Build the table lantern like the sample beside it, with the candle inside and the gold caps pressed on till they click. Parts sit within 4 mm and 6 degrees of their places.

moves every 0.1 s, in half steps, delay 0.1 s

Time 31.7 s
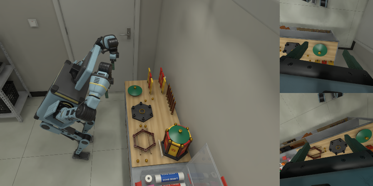C545 R451734483499600500502500600110e427715420 L453738568499600500502500600110e420720627

hold
R500498500 L500498500
R500490500e500492500 L500490500e500492500
R498478500e498480501 L498478500e498482500
R498470500e494470501 L498470500e496470499
R498464500e493462503 L498462500e494462499
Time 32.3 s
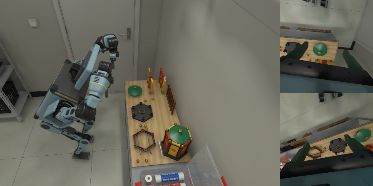C545 R451731483499600500502500600110e427712420 L453735568499600499502501600110e420716627

R500454500e491456504 L500454500e493456496
R500448500500500498500e490454506 L500448500500500498500e493454494
R500446500e490454508 L500448500e493454494
R498456500e493458504 L500456500e495458497
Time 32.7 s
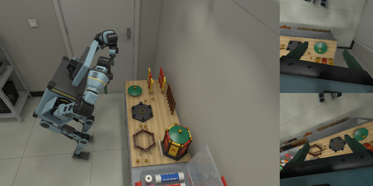C545 R451722483500600500502500600110e425704421 L453726568500600499502501600110e419709626

R500460500e493458504 L500460500e495458497
R500460500e493458503 L500460500e494460499
R500458502e493458504 L498458500e494458499
R498460501e495460503 L498460500e494460499
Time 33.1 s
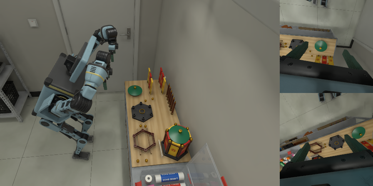C545 R451712483500600500502500600110e423695421 L453716567500600500502500600110e417699625

R498458500e493458504 L500458500e494458499
R500458500e493458503 L500458500e494458499
R500456500e491456504 L498456501e492456498
R500458500e491456502 L498456501e492458498
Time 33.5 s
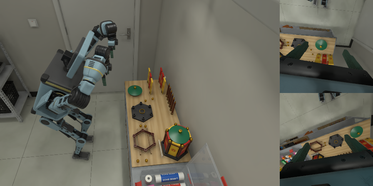C545 R451703483500600500502500600110e422686422 L453707567500600500502500600110e416690625

R498456500e491456502 L500456500e495456497
R498454500500500498500e491454504 L500454500500500498500e495456497
R498456500e491456502 L498458500e494458499
R498458500e491458502 L498458500e494458499
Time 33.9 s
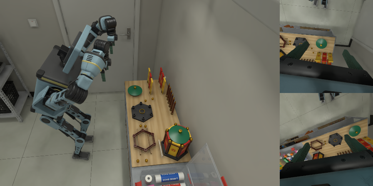C545 R450693483500600500502500600110e420676423 L453697568501600500502500600110e415681624

R500456500e490454506 L500454500e491454496
R500456500e488454505 L500454500e491456496
R498456500e488456505 L498458500e491458496
R498458500e486456507 L498458500e489458495
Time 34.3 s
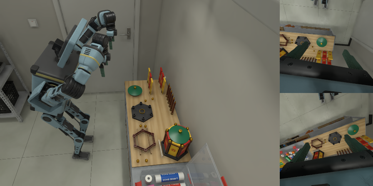C545 R450684483501600500502500600110e418666424 L452687568501600500502500600110e413671623

R500458500e484456508 L500458500e487458493
R500460500e483458510 L500460500e485460492
R502466500e483462512 L502466500e488464491
R504476499e481466512 L504476501e486468490
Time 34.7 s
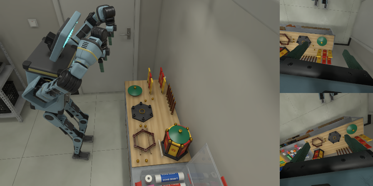C545 R450674483501600500502500600110e414657425 L452678568501600500502500600110e410661621

R508488500500500502500e483476512 L506488499500500502500e486476490
R508498500e491488510 L508498500499500504500e494488490
R506500501500500502500 L506500499
R506510499 L506510501
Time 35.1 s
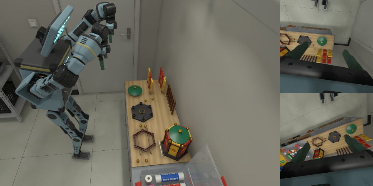C545 R451670483500600500501500600110e410651428 L453674567500600499502501600110e407656619

hold
hold
hold
B502500498
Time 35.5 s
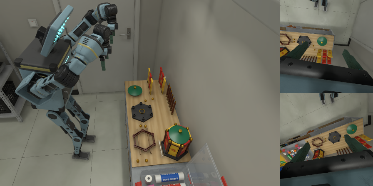C545 R452672483499600500502500600110e411652428 L454676568499600499502501600110e408657619

B511500490
B525500478
B538500465
B549499455
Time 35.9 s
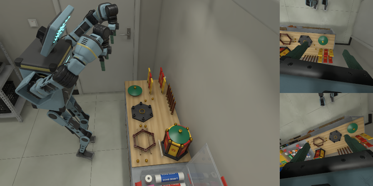C545 R454671480499600500505500600110e413652426 L458675565500600499505501600110e416657617

B557498448
B561498444
B562498443
B560498445
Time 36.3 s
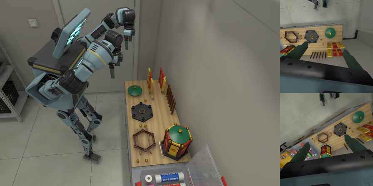C545 R473672463499600500520500598110e423652416 L490676545499600499520501598110e454657604

B555499449
B547499457
B536499467
B523500478
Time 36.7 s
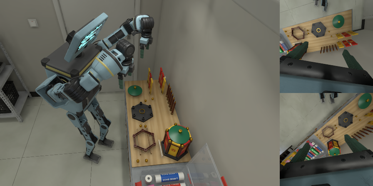C545 R488672442499600500535500594110e431652404 L518676521499600500535501594110e490657585

B510500490
hold
hold
hold
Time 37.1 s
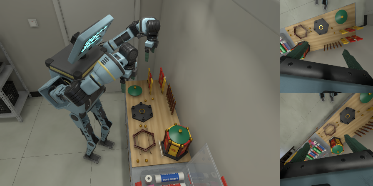C545 R490672437499600500538500592110e432652400 L523676514499600500538501592110e499656579

hold
hold
hold
hold
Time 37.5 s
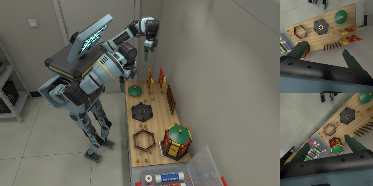C545 R490672437499600500538500592110e432652400 L523676514499600500538501592110e499657579

hold
hold
R493500484e484494490 L511516515500498500460e496502518
R482500465e466488478 L519534531500494500460e491504537
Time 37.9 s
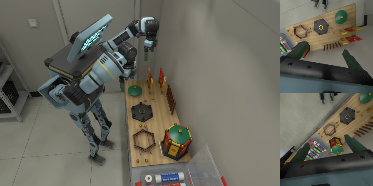C545 R490672437499600500538500592110e432652400 L522675515499600499538501592110e499656579

R466498443e442480466 L527550550500492500460e483504556
R454500424e425478460 L533564561500490500463e481508563
R447498410e415482458 L537568568500488498500e487522563
R447498403e424498455 L539572569500488498500e494538562
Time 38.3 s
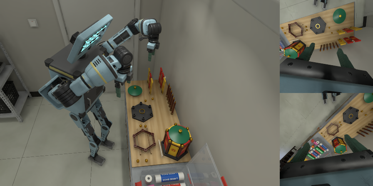C545 R482672423499600500538500592110e416648391 L529688526500600500532501595057e496659593

R447498403e435514452 L541570569500490500500e495542556
R447502401e444526452 L543574570500488500500
R447498403e442522460 L542570567500488498500
R445500403e437512469 L539572569500488498500
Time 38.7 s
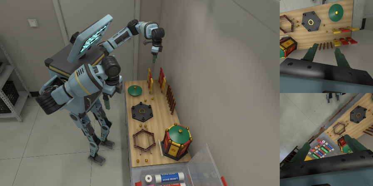C545 R471672402499600501538500592110e403652381 L538703541500600499523501597056e495669604

R444500405e434502482 L537570568500488500500e495520523
R446500405e437498489 L539572569500488500500e494544536
R447502401e442498493 L541574571500490498500e495554538
R450504406e454502495 L541574571500490498500e497554530
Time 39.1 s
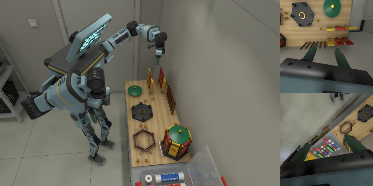C545 R460671383500600501538500592110e392652379 L546716554501600500516500599056e493674610

R455492422e459498499 L542562567499488496500
R463498438e473496502 L539572569500488498500
R478500462e485498501 L539574569500488500500
R490498479e493496503 L541572569500488500500
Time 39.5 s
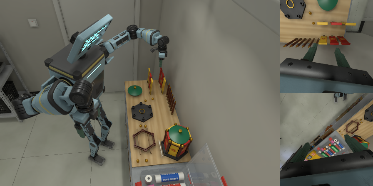C545 R451672366499600501538500592110e384652378 L554732569502600500508500600056e492684616

L541572569500488498500
R500500498 L541572571500488498500
L541570569500488498500
L540570567500490498500
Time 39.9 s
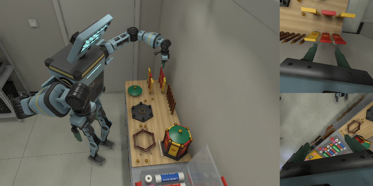C545 R450672363499600500538500592110e383652378 L563748585502600500498500600056e492690617

L538568564500490498500
L535562560500490498500
L528550548500492498500
L519532531500494498500
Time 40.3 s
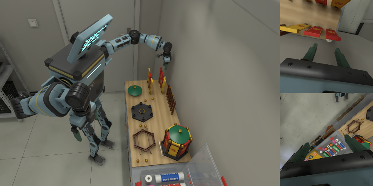C545 R450672363499600500538500592110e383652378 L572764600503600500490500599056e496696614

L510516517
L503504505
hold
hold
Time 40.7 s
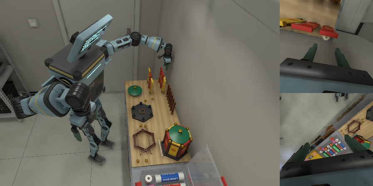C545 R450672363499600500538500592110e383652378 L574767603503600500488500599056e497698613

L502510500
L504524499
L502542499e509510490
L500558498e509516488
